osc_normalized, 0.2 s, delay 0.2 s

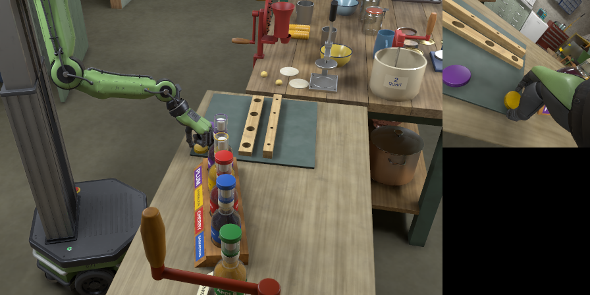R 459 -358 26, 0 0 -100, 86 -51 0, 31, tips 15 16 125, 15 80 126, 6 44 74, -10 41 66. Base. Camera 306 -1609 941, 14 79 -59, 98 -18 -1

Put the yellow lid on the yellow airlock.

[0.002, -0.001, -0.005, 0.000, 0.000, 0.000, 0.50, 0.000, 0.000, 0.000, 0.000, -0.001, 0.000, 0.000, 0.000, 0.000, 0.000, 0.000, 0.000, 0.000, 0.000, 0.000]
